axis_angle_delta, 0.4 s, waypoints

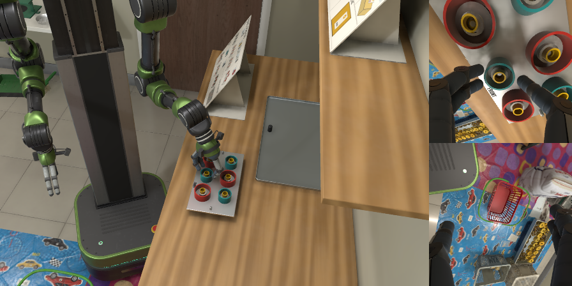R 173 -220 785, 34 0 -94, 94 0 34, 126, tips 0 -75 146, 12 74 147, -12 74 147. L 375 316 901, 0 0 -100, 85 53 0, 46, tips 0 32 146, 12 -31 147, -12 -31 147. Base. Camera 1271 18 2012, -66 23 -72, 31 95 3

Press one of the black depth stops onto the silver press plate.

right position: 0.0 0.0 0.0; index: 0.0 0.0 0.0; middle: 0.0 0.0 0.0
left position: -2.2 7.7 2.0; rotation: 0.01 0.01 1.00 11.5; gripper: 2.1; thumb: 0.0 -1.1 0.0; index: 0.0 1.1 0.0; middle: 0.0 1.1 0.0
base: 0.0 0.0 0.0
